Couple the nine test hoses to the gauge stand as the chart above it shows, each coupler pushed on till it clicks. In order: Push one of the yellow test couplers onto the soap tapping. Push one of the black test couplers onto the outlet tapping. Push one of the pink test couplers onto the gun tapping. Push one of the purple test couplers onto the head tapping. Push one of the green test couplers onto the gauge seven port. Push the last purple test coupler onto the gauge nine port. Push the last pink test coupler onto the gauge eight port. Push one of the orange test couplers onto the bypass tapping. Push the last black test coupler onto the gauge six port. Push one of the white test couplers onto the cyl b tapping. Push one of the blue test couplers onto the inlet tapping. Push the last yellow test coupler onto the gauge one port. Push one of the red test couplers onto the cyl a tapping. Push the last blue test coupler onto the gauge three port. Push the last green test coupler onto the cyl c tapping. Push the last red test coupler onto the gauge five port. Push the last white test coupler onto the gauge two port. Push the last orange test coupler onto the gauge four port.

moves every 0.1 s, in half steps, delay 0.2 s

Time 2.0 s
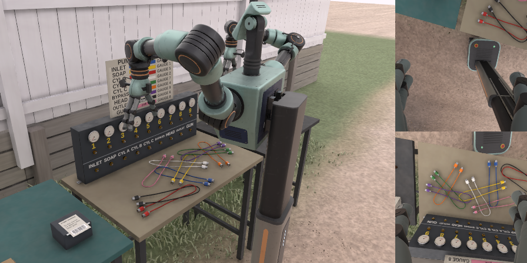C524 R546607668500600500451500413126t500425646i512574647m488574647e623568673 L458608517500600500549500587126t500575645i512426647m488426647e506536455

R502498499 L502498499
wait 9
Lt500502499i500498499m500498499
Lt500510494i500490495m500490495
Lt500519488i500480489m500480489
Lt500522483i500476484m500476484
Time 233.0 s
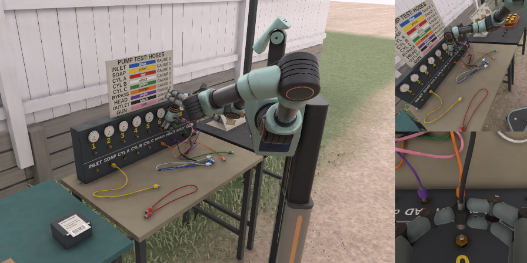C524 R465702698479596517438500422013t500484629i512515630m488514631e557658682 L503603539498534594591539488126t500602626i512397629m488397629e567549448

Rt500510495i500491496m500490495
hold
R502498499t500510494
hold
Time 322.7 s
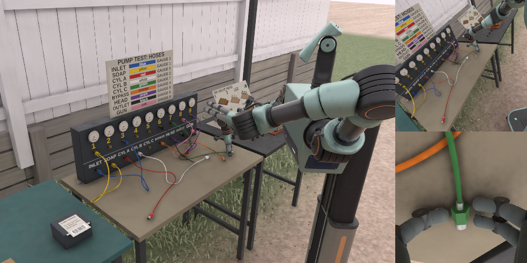C524 R560741707521598506502493600028t500476629i512521631m488522630e606651659 L537603510498534594591539488126t500602626i512397629m488397629e601548419

Ri500495500m500495500
Rt500503500i500495500m500495500
Rt500498500i500499499m500495500
Rm500495500
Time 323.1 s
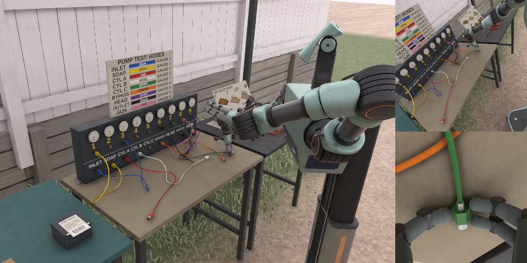C524 R560741707521598506502493600019t500482629i512517631m488518630e606652659 L537603510498534594591540488126t500602626i512397629m488397629e601548419

Rt500502498i500497498m500499499
Rt500510495i500492497m500496497
Rt500515492i500488494m500492494
Rm500490494
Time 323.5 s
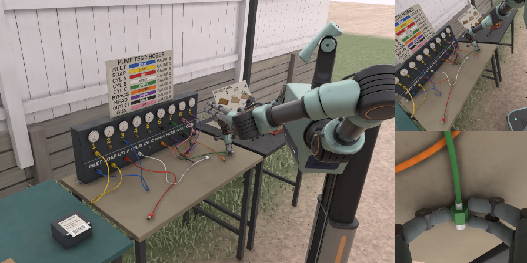C524 R560741707521598506502493600018t500480629i512516630m488514631e606652659 L538603510498534594591540488126t500602626i512397629m488397629e601548419

Rt500513493i500487494m500489495
hold
Rt500513493
hold
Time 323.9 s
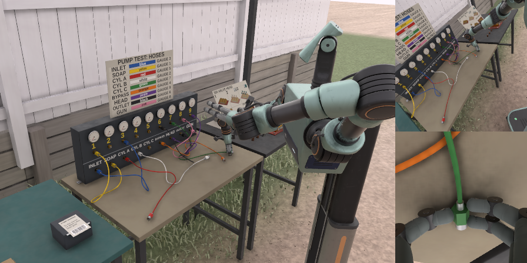C524 R560741707521598506502493600014t500484628i512514630m488514630e606652659 L537603510498534594591540488126t500602626i512397629m488397629e601548419

hold
R502476499
R496450495500498500500
R482428484500478500500
R467418468497456500500
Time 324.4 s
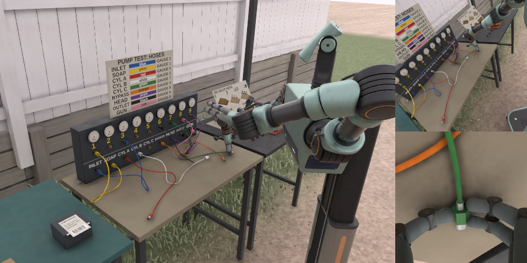C524 R560739707521598506502493600014t500483628i512514630m488513630e607650660 L537603510498534594591539488126t500602626i512397629m488397629e601548419

R454422455497440500500
R447440450499434498500
R449452451498430497500
R452456456498428497500
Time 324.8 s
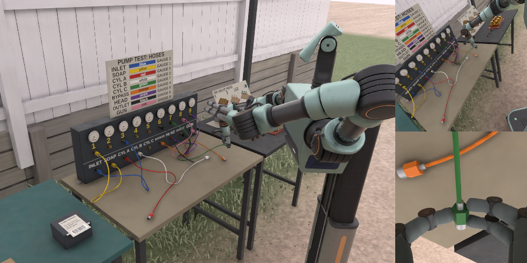C524 R553724702518598512474494596014t500483629i512514630m488513630e611638667 L538603510498534594591540488126t500602626i512397629m488397629e601548419

R456458461499430498500
R458460460499430498500
R459460461499430498500
R458460460499428498500
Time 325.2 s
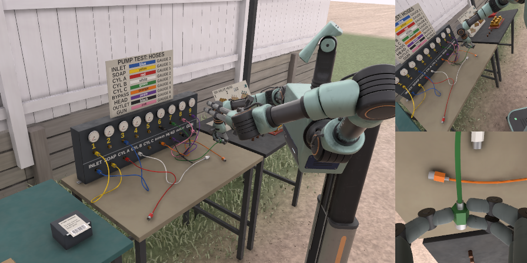C524 R542715692512597519429495570014t500483629i512514630m488513630e610634668 L537603510498534594591539488126t500602626i512397629m488397629e601548419

R458460460499430498500t500513493i500487493m500489494
R454458458499428498500t500512494m500490494
R454458458502430499500
R451456455502430499500
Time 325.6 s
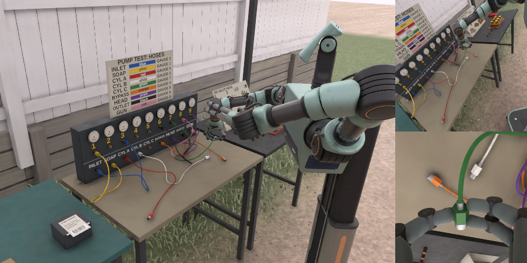C524 R532706684503597523403497524014t500483629i512514630m488513630e609633669 L538603510498534594591540488126t500602626i512397629m488397629e601548419

R447450450502432499500t500509496i500490495m500493496
R447450450502440499500
R456460458502458499500
R468470469500474500500
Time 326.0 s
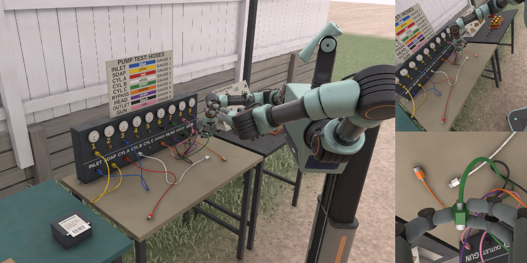C524 R521697675492597522404498473014t500483629i512514630m488513630e605639666 L538603510498534594591540488126t500602626i512397629m488397629e601548419

R485482484500486500500
hold
R503498498
hold
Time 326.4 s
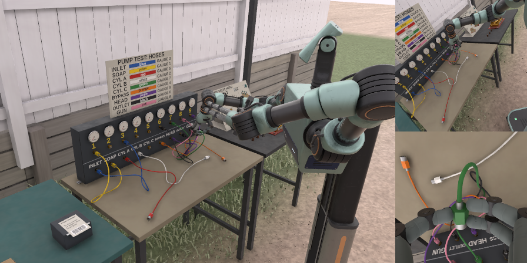C524 R513691668488597520412499452014t500483630i512514630m488513630e599646662 L537603510498534594591539488126t500602626i512397629m488397629e601548419

hold
B501500500
B508498500
B519495500
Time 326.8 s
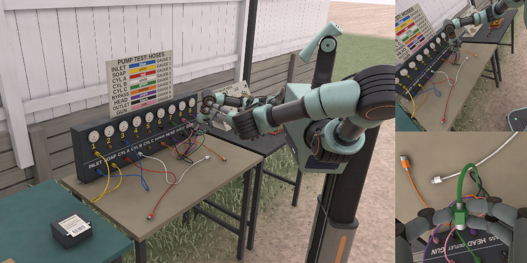C524 R513691668488597520413499452014t500483630i512514630m488513630e599647662 L538603510498534594591540488126t500602626i512397629m488397629e601548419

B532491500
B544487500
B553485500
B557484501
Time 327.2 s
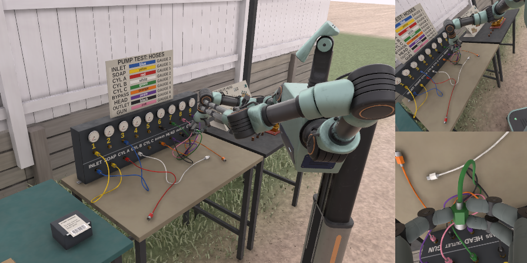C524 R508690670487597520412499452014t500483630i512514630m488513630e591647664 L532603511498534594591540488126t500602626i512397629m488397629e594548421

B557484501
B554484500
B548486500
B537490500
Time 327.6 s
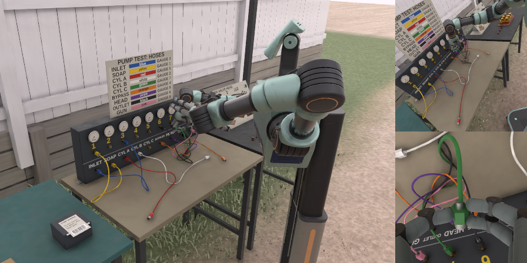C524 R481691677488597520413499452014t500483630i512514630m488513630e568647671 L506604519498534594591539488126t500602626i512397629m488397629e570548428

B526493500
B512497500
R510492497
hold
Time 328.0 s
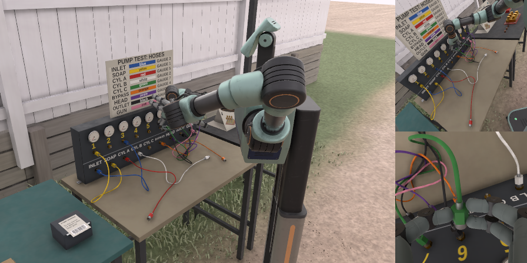C524 R465691683488597520412499452014t500483630i512514630m488513630e552646676 L489604524498534594591539488126t500602626i512397629m488397629e554549433

hold
hold
hold
hold
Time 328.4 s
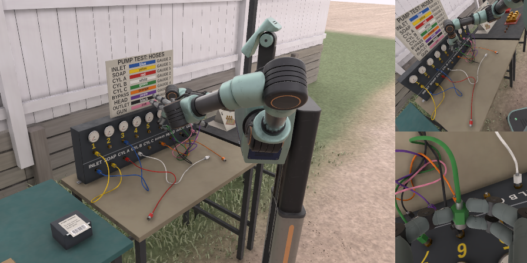C524 R466690682488597520413499451014t500483630i512514630m488513630e551646676 L491603524498534594591540488126t500602626i512397629m488397629e554549433

hold
hold
hold
hold
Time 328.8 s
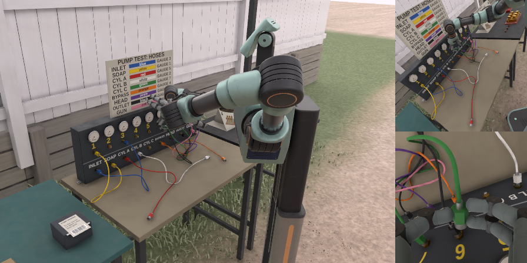C524 R464691683488597520413499452014t500483630i512514630m488513630e550647676 L489604524498534594591539488126t500602626i512397629m488397629e553548434

hold
R495520497500496500500 L499500498
R490542490500492500500t500510494i500490494m500494497
R488568484500484500500
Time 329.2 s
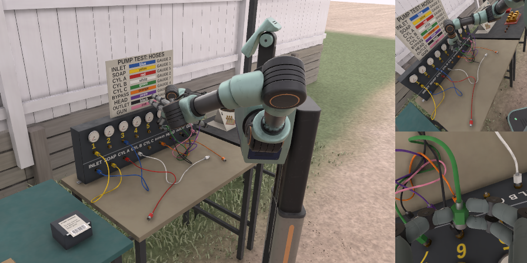C524 R465691682488597520413499452014t500483630i512514630m488513630e551647676 L490603524498534594591540488126t500602626i512397629m488397629e553548433

R482590481503474500500
R480608478503466500500t500511494m500493497
R474612480501464502500t500512493i500489494m500492496
R463594499501470502500t500514492i500488493m500491495
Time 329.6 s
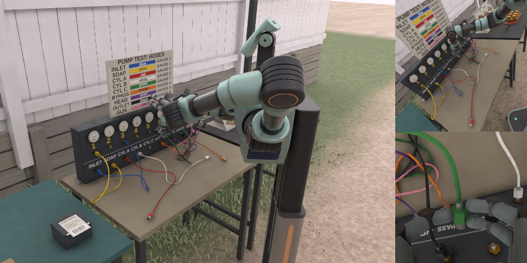C524 R461708679485597519421500439014t500483630i512513630m488513630e549661665 L489603524498534594591540488126t500602626i512397629m488397629e553548433

R452570517501476502500t500514491i500487493m500490495
R454540526501486502500t500515491i500486493m500489495
R464516526
R482500516
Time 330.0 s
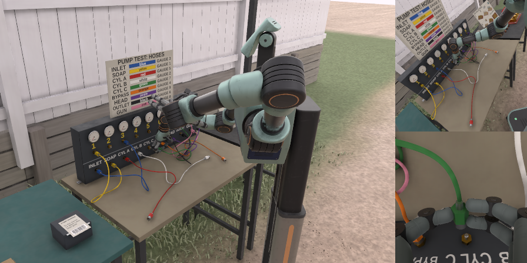C524 R454726679482597515434500425013t500483629i512513629m488513630e543668656 L489603524498534594591540488126t500602626i512397629m488397629e553548433

Rt500514492i500487493m500490495
Rt500511494i500490495m500493496
hold
hold
